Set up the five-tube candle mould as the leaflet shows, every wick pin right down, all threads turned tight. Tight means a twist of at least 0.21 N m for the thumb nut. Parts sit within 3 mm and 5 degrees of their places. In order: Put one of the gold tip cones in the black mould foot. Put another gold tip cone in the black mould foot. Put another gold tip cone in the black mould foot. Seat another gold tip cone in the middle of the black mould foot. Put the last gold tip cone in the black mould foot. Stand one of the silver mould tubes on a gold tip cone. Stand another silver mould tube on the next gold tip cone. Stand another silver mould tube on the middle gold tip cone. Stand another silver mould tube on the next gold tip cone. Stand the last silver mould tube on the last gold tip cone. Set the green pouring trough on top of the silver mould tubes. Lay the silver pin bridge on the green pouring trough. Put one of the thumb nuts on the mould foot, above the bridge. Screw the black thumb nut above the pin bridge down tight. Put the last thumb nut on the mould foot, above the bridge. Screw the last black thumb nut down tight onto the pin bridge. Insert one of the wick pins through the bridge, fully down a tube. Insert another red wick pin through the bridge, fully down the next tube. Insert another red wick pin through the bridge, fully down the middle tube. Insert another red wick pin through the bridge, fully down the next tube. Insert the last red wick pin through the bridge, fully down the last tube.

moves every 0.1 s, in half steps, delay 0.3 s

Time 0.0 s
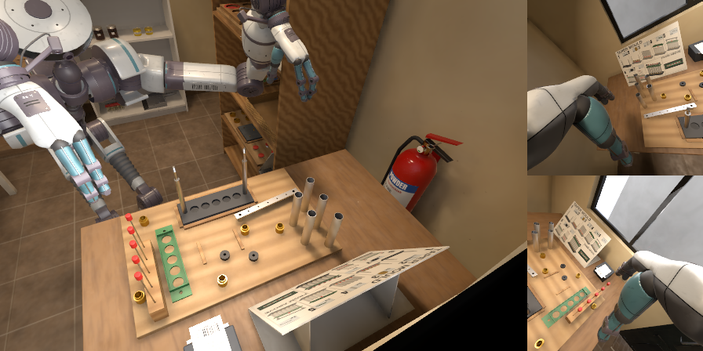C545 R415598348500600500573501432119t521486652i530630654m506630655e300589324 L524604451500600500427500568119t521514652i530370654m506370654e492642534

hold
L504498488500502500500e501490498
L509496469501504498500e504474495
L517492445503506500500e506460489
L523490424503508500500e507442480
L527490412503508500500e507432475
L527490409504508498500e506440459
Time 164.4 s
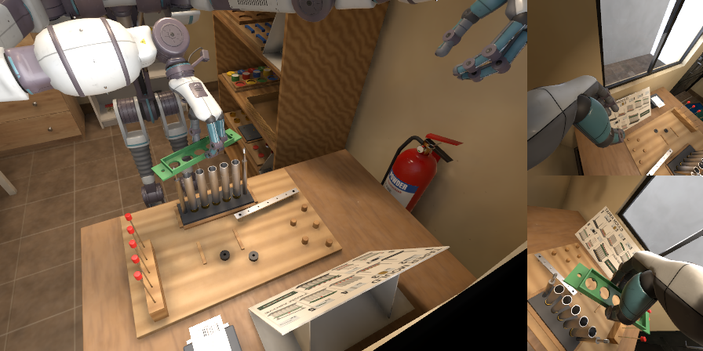C545 R466620397488599488567500426047t521523653i534591654m510591655e351565368 L594551383447585504479483596042t522473653i530411655m506411654e539545470

R512530517498524503500e552506515
R506518509499514502500e528494506
Re510494500
hold
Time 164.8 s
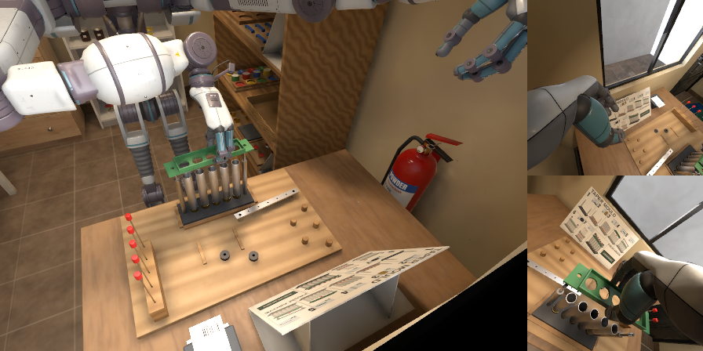C545 R471629403484598491546499411047t521523653i534591654m510591655e367573372 L594551383447585504479483596042t522473653i530411655m506411654e539545470

hold
R495500514501500498500t504539489e500482497
R489502527505502496500e500468497
R488506529e498480499
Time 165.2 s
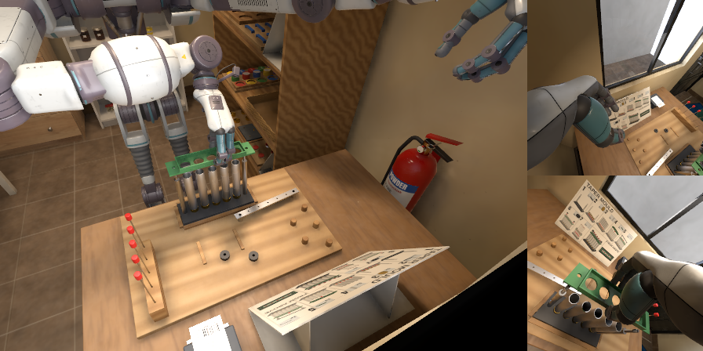C545 R471631403483598491543499410047t521523653i534591654m510591655e371572372 L594551383447585504479482596042t522473653i530411655m506411654e539546470

R490512520504502498500e498500499
R494518511
R499518502
R501514498
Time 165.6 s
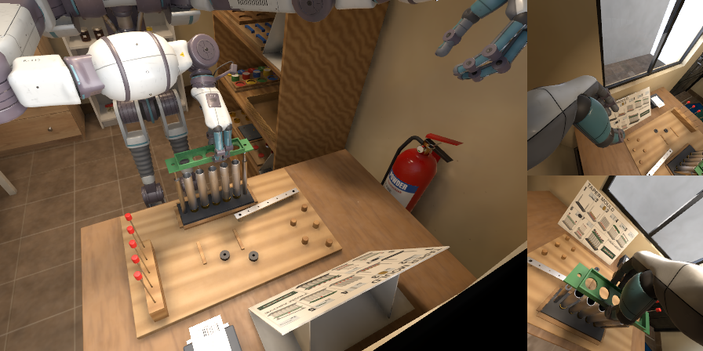C545 R470632408485599494542500409047t521523653i534591654m510591655e371568372 L594551383447585504479483596042t522473653i530411655m506411654e539545470

R500514500
hold
R500500500
hold
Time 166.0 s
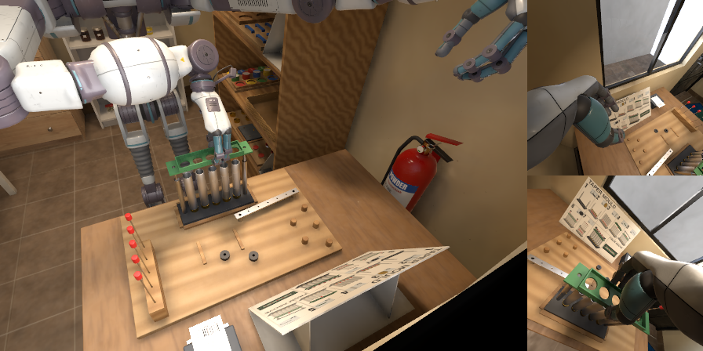C545 R469636409486599495542501409047t522523653i534591654m510591655e371570372 L594551383447585504479483596042t522473653i530411655m506411654e539546470

hold
R500518500
R500538500498500499500
R500544500
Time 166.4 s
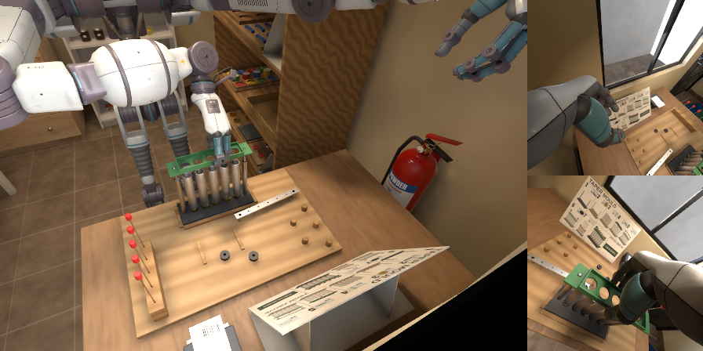C545 R469636409486599495542501409047t522523653i534591654m510591655e371571372 L594551383447585504479483596042t522473653i530411655m506411654e539546470

R500536500e500516503
R498528499e499508502
R499520502
hold
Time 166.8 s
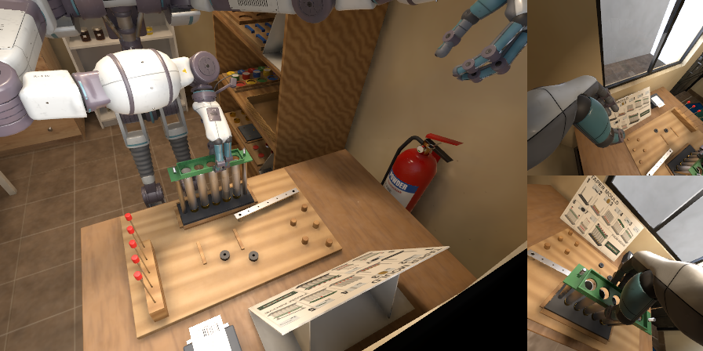C545 R469644409486599494542501409047t522523653i534591654m510591655e371575373 L594551383447585504479483596042t522473653i530411655m506411654e539546470

hold
R500500500
hold
R500502500t503530493i498488498m498483495
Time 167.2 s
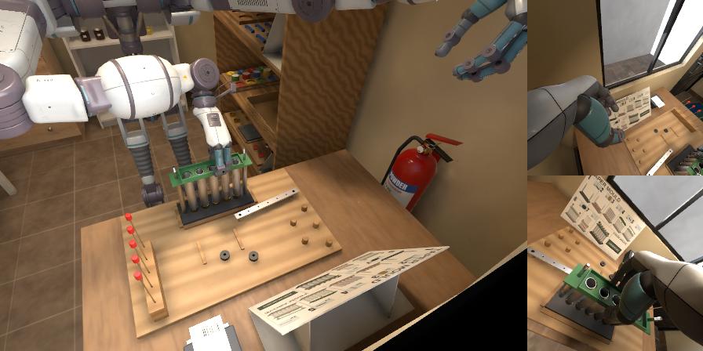C545 R469647409486599494542500409047t522523653i534591654m510591654e371576373 L594551383447585504479483596042t522473653i530411655m506411654e539546470

Rt501510499i499496500m499494499
Rt500499500i500501500m501500500
Rm501500500
Ri501501500m500501500
Rt500500499i500501500
Rt500498500i500503500m500503500
Rt500494500i500507500m500507500
Rt500494500i500507500m500508499
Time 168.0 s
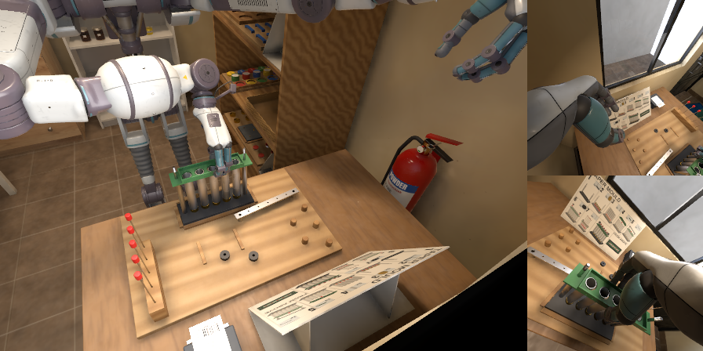C545 R469647409486599494542500409052t522520653i534593655m510593655e371577373 L594551383447585504479482596042t522473653i530411655m506411654e539546470

Rt500497500i499504500m499504499
Rt500501500
hold
hold
R500488500
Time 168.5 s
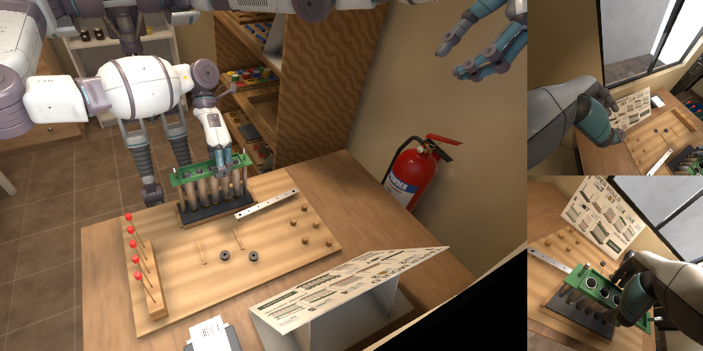C545 R469647409486599494542500409065t521515653i534600655m509600654e371577373 L594551383447585504479483596042t522473653i530411655m506411654e539546470

R500476500
R500472500
R500478500
R500486500
hold
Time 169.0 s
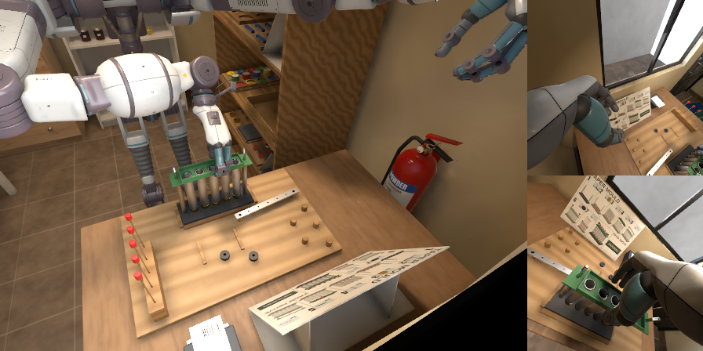C545 R469645409486599494541500409063t522516653i533600655m509600654e371576373 L594551383447585504479483596042t522473653i530411655m506411654e539546470

hold
hold
Re506476499
Re512444497
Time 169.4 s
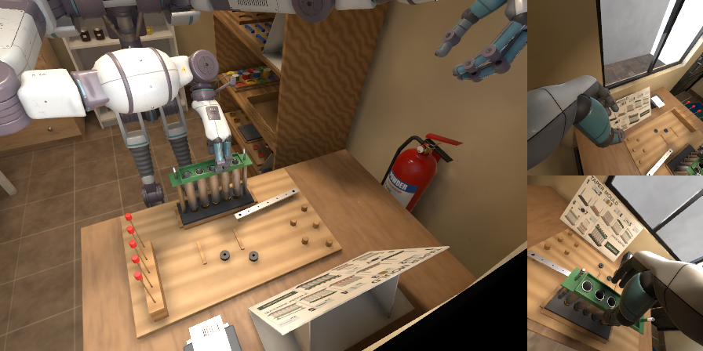C545 R469642409486599494542500409063t522516653i533600655m509600654e371574373 L594551383447585504479483596042t522473653i530411655m506411654e539546470

Re518420499
R502500501e522416501
Re524416505
R500500500500500500500e523416510
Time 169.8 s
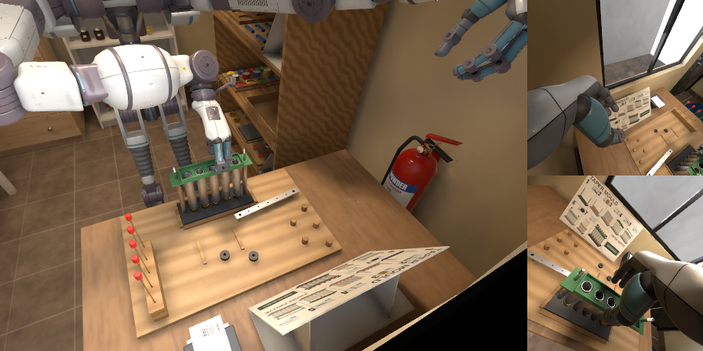C545 R469642408486599494541500409063t522516653i533600655m509600654e372569372 L594551383447585504479483596042t522473653i530411655m506411654e539545470

R500498500e525414514
Re527414518
Re527418521
Re528418526
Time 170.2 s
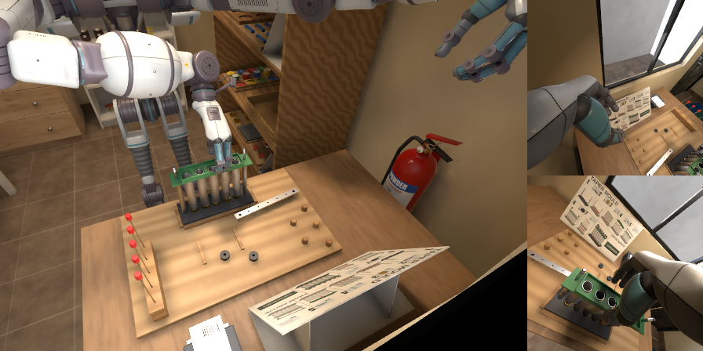C545 R469642409486599494541500409063t522516653i533600655m509600654e377551373 L594551383447585504479483596042t522473653i530411655m506411654e539546470

Re530418530
Re533420536
Re535424540
R501498498500498500500e534422544
